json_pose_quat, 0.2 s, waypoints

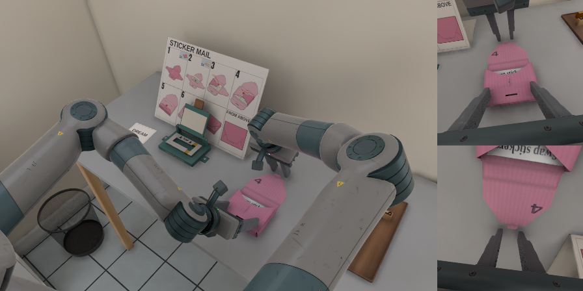R 744 -216 17, 30 -11 -95, 33 95 -1, 34. L 542 -146 39, 64 -22 -73, -32 -95 0, 88. Camera 34 -343 845, 65 30 -70, 33 -94 -10
{"right": {"position": [0.744, -0.216, 0.017], "rotation": [0.159, 0.162, 0.973, -0.031], "gripper": 0.034}, "left": {"position": [0.542, -0.146, 0.039], "rotation": [0.060, 0.919, -0.149, 0.361], "gripper": 0.088}}

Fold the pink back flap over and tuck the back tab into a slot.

{"right": {"position": [0.750, -0.216, 0.014], "rotation": [0.048, 0.162, 0.986, -0.007]}, "left": {"position": [0.542, -0.146, 0.034], "rotation": [0.060, 0.921, -0.149, 0.355]}}
